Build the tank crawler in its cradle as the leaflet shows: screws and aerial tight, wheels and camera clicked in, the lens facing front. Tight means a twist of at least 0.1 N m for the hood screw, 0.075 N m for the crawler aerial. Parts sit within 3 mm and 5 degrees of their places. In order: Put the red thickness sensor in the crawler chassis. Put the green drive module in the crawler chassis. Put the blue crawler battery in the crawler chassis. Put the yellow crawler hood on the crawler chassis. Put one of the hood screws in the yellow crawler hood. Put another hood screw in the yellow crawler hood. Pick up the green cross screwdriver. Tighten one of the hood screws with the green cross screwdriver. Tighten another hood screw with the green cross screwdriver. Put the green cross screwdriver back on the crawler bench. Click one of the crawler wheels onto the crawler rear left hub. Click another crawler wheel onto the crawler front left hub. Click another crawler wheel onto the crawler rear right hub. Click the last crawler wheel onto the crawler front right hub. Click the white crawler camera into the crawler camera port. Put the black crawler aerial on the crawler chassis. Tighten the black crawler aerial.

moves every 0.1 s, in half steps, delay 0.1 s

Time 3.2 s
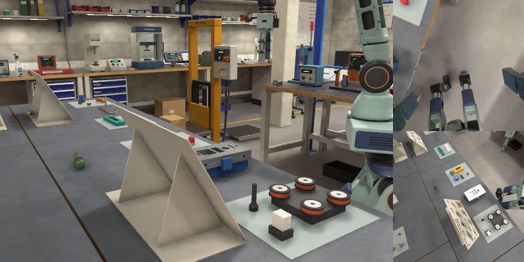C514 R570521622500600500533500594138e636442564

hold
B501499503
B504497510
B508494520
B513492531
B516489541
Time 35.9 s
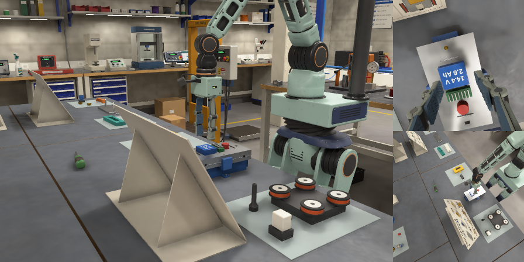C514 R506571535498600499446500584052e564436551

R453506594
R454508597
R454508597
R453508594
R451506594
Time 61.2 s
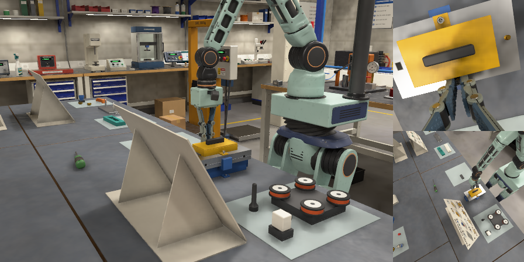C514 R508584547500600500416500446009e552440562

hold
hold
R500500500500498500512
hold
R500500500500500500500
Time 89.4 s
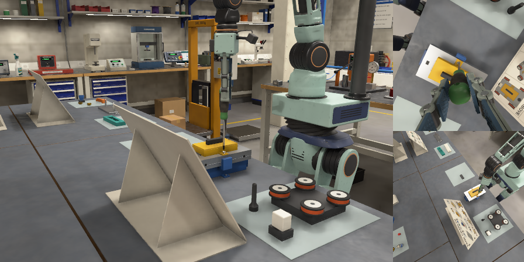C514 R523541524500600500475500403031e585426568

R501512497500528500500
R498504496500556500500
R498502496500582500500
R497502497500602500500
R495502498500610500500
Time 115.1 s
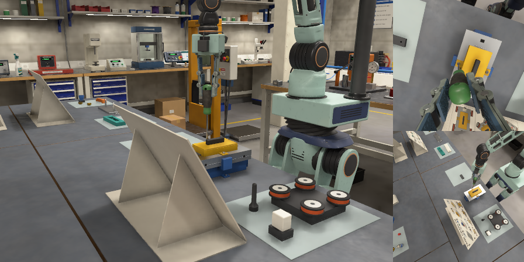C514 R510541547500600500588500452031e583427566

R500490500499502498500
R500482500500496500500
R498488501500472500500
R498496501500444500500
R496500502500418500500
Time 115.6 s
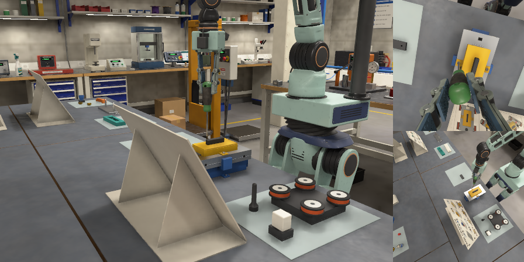C514 R510539547500600500590500455031e584427567

R494500502500398500500
R494500500500390500500
R494500500500390500500
R493500499500390500500
R495498498500388500500
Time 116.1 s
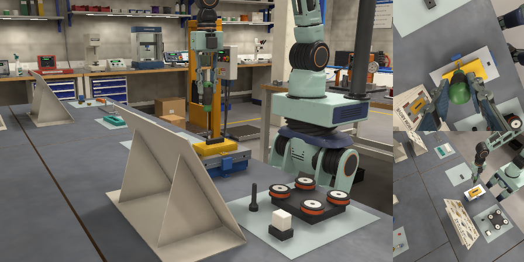C514 R508539548500600500589500545031e583427567

R496500495500390500500
R496500495500390500500
R498500494500390500500
R500498494500388500500
R500498496500388500500
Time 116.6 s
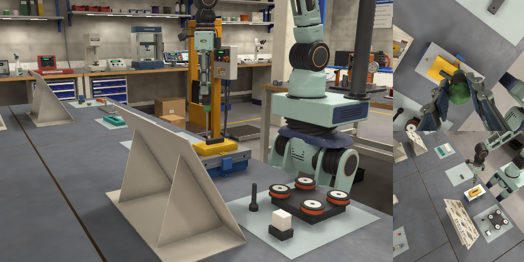C514 R507539546500600500504500600031e581427567

R501500493500390500500
R502500495500390500500
R503500497500388500500
R506498498499390498500
R507500497499388498500
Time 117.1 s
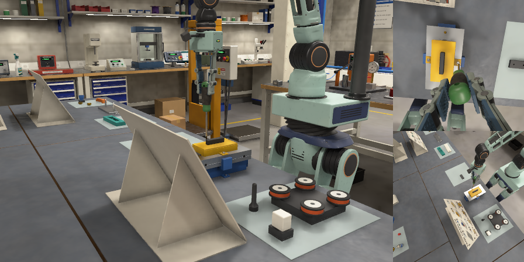C514 R508539545499600500415499552031e581427569

R506500498500388500500
R506500500500390500500
R506498500500390500500
R505500502500392500500
R503500503500406500500
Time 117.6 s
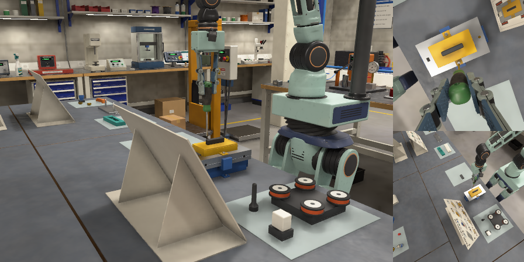C514 R509539545500600500413500451031e582427570

R503500503500430500500
R503498501500462500500
hold
R500500500500498500500
hold
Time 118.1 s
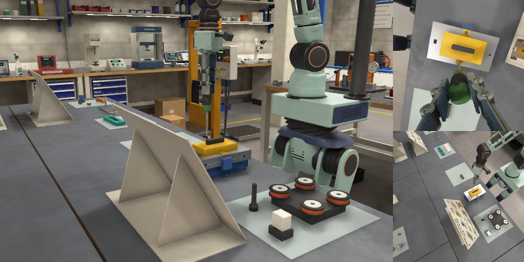C514 R510539545500600500451500413031e583427570

hold
R500506500
R498512501498504501500
R497510499498528501500
R497504497500556500500
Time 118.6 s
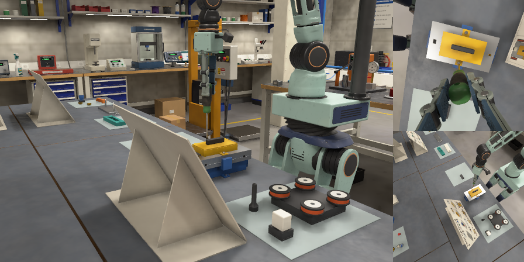C514 R510540545500600500450500413031e582427570

R497500497500582500500
R495500498500602500500
R493500499500610500500
R493500499500610500500
R494498502500608500500
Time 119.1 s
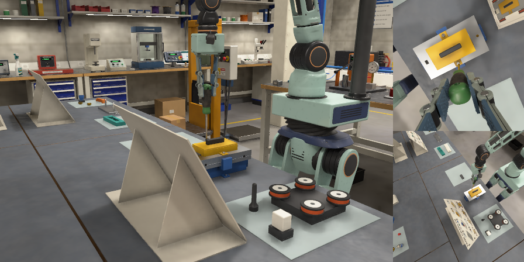C514 R509541545499600500403499476031e581427569

R495498504500610500500
R495500504500612500500
R495500504500612500500
R498500505500610500500
R499500507500610500500
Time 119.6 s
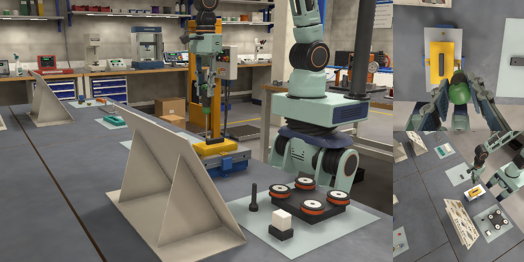C514 R507541545499600500431499573031e580427568

R500500506500612500500
R502500506500610500500
R502500506500612500500
R502500506500612500500
R504500505500610500500
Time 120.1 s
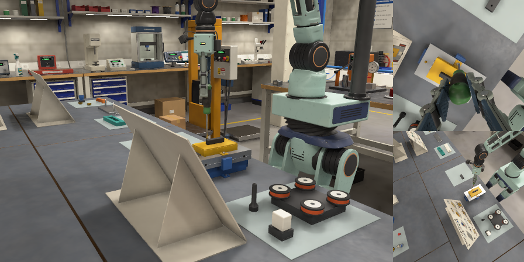C514 R507541547500600500530500595031e581427567

R506498504500610500500
R507498501500612500500
R507500501500612500500
R506500500500610500500
R506500498500606500500
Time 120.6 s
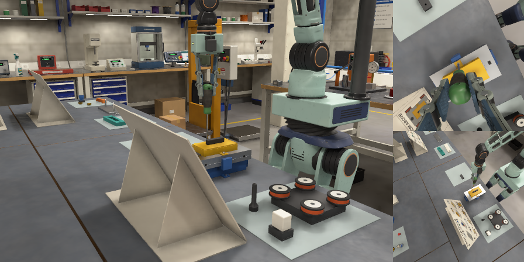C514 R509541548500600500598500519031e582427566

R506500498500594500500
R504500498500572500500
R502498499500540500500
hold
R500490500
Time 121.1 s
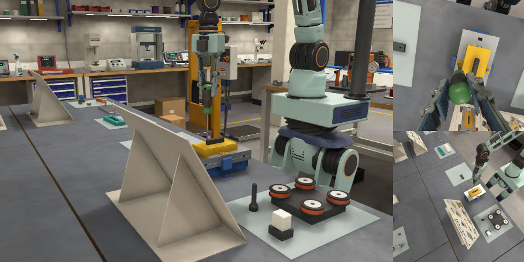C514 R510541548500600500585500448031e583427566

R500484500500496500500
R498488501500472500500
R496496502500444500500
R494498502500416500500
R494500502500398500500
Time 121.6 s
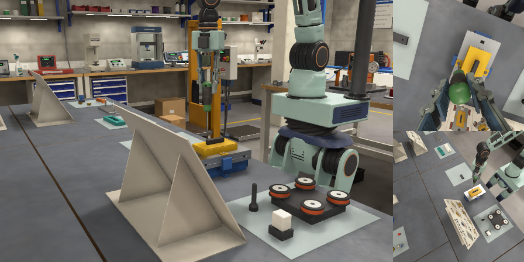C514 R509539548500600500594500467031e584427567

R494500500500392500500
R494500500500390500500
R495500498500390500500
R495500498500388500500
R494498496500390500500
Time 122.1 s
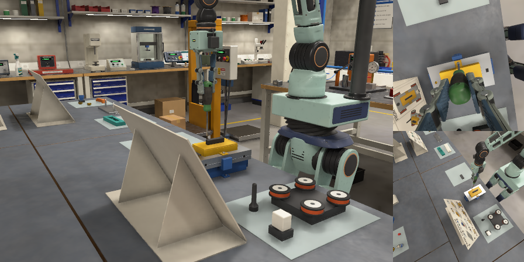C514 R508539548500600500577500564031e583427567

R496498495500390500500
R498500494500390500500
R500500494500390500500
R500500494500388500500
R500498494500388500500
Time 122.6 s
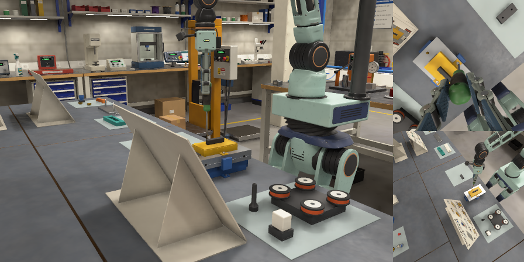C514 R507539546500600501482499598031e582427567

R501498493500390500500
R504500494500390500500
R505500496500390500500
R506500498500388500500
R508500499499388498500
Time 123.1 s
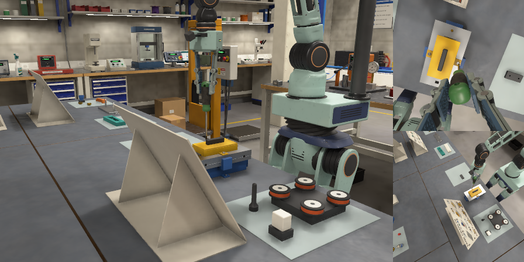C514 R508539545499600500405499532031e582427569

R508500499500390500500
R506500500500390500500
R505500502500392500500
R505498502500406500500
R503498503500430500500
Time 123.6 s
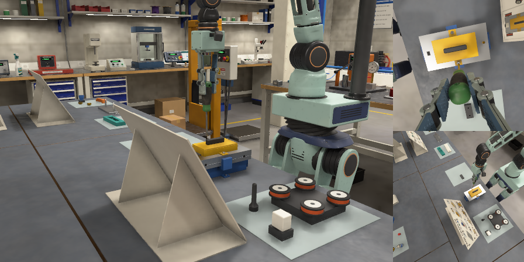C514 R509539545500600500425500433031e582427570

R503500501500462500500
R500500500
R500500500500498500500
hold
hold
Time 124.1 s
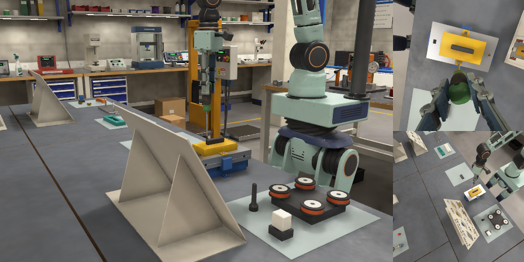C514 R510539545500600500452500413031e583427570

R500506500
R498512501500504500500
R498510501500528500500
R497504499500556500500
R497500497500584500500
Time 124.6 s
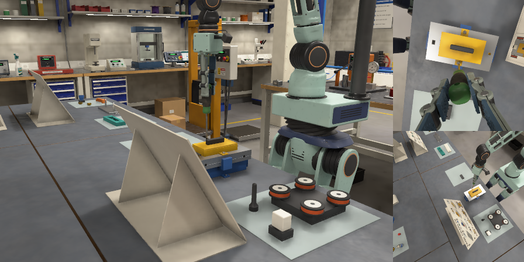C514 R510540545500600500444500417031e582427570

R495498498500602500500
R495500498500608500500
R494500500500610500500
R494500500500612500500
R494498502500612500500
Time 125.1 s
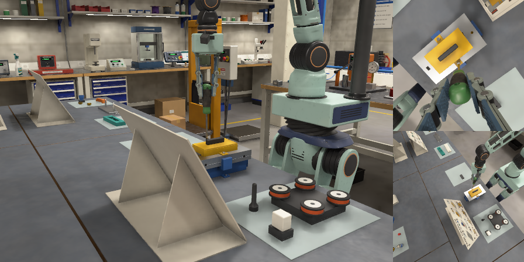C514 R508541545500600500400500496031e581427569

R495498504500610500500
R496500506500610500500
R499500507500610500500
R498500505500610500500
R500500504500612500500
